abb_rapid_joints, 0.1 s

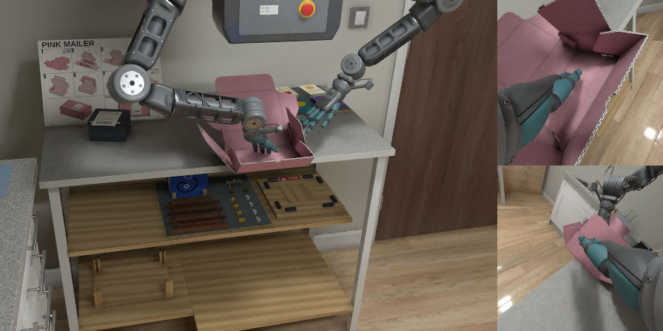R joints 22 85 -100 135 61 -25 -67, 53 -224 972, -1 0 -100, -34 94 0, 30, tips 55 104 74, 27 143 97, 3 154 100, -18 144 98. L joints -30 36 -81 116 -52 -64 69, -38 31 907, -14 7 -99, -87 46 15, 29, tips 56 -104 74, 27 -143 96, 5 -153 102, -18 -145 97. Torso joints 753. Base. Camera -1503 495 1732, 85 -25 -47, -26 -96 4
T_ROB_R: MoveAbsJ [22.3,84.7,-100.3,135.3,61.3,-24.8,-66.6], vmax, fine, tool0;
T_ROB_R: g_MoveTo 30.0;
T_ROB_R: Set_thumb [55.3,103.8,74.3];
T_ROB_R: Set_index [26.7,143.4,96.9];
T_ROB_R: Set_middle [3.3,154.2,100.3];
T_ROB_R: Set_ring [-17.8,144.4,97.6];
T_ROB_L: MoveAbsJ [-30.1,36.2,-80.6,115.6,-51.8,-64.4,68.8], vmax, fine, tool0;
T_ROB_L: g_MoveTo 29.2;
T_ROB_L: Set_thumb [55.6,-104.2,74.0];
T_ROB_L: Set_index [26.8,-143.5,96.5];
T_ROB_L: Set_middle [4.5,-153.3,101.8];
T_ROB_L: Set_ring [-17.7,-145.2,97.0];
Set_torso [753.4];
Set_base [0.0,0.0,0.0];

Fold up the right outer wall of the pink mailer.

T_ROB_R: MoveAbsJ [22.4,93.7,-100.3,133.5,83.0,-22.7,-91.4], vmax, fine, tool0;
T_ROB_R: g_MoveTo 30.1;
T_ROB_R: Set_thumb [56.1,103.7,74.3];
T_ROB_R: Set_index [26.8,142.6,96.8];
T_ROB_R: Set_middle [2.3,153.7,101.3];
T_ROB_R: Set_ring [-17.6,145.4,97.2];
T_ROB_L: MoveAbsJ [-29.9,35.8,-79.9,115.6,-47.9,-65.2,66.6], vmax, fine, tool0;
T_ROB_L: g_MoveTo 14.2;
T_ROB_L: Set_thumb [55.7,-104.5,74.1];
T_ROB_L: Set_index [26.8,-142.9,96.8];
T_ROB_L: Set_middle [5.2,-140.2,114.1];
T_ROB_L: Set_ring [-17.7,-145.1,97.1];
Set_base [0.1,-0.3,0.0];
